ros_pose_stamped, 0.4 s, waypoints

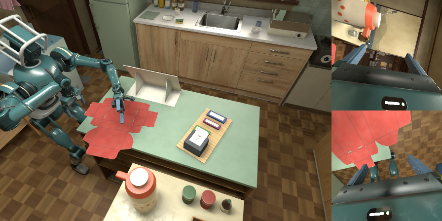R 397 -126 1102, 0 0 -100, 0 -100 0, 110. L 678 -92 1113, 53 -84 -6, 3 -5 100, 110. Base. Camera 1176 -680 1945, -24 63 -74, 94 35 -1
right_pose: {position: {x: 0.3971, y: -0.1261, z: 1.1020}, orientation: {x: 1.000, y: 0.000, z: 0.000, w: 0.000}}
right_gripper: {position: 0.1100}
left_pose: {position: {x: 0.6781, y: -0.0921, z: 1.1128}, orientation: {x: 0.699, y: 0.204, z: 0.190, w: 0.659}}
left_gripper: {position: 0.1100}
base: {forward: 0.0000, left: 0.0000, turn_left: 0.000}

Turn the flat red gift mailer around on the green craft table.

right_pose: {position: {x: 0.3970, y: -0.1259, z: 1.1021}, orientation: {x: 1.000, y: 0.000, z: 0.000, w: 0.000}}
left_pose: {position: {x: 0.6936, y: -0.0761, z: 1.0443}, orientation: {x: 0.807, y: -0.015, z: 0.320, w: 0.496}}
base: {forward: 0.0001, left: 0.0000, turn_left: 0.000}
